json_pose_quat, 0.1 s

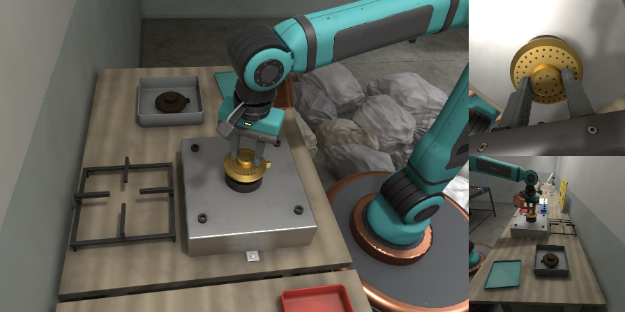R 583 203 137, 0 0 -100, 96 -28 0, 35. Camera 616 717 666, -1 -70 -72, -100 -5 7
{"arm": {"position": [0.583, 0.203, 0.137], "rotation": [0.001, 0.799, 0.601, -0.002], "gripper": 0.035}}

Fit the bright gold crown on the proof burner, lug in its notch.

{"arm": {"position": [0.582, 0.202, 0.134], "rotation": [0.000, 0.801, 0.599, -0.001], "gripper": 0.000}}
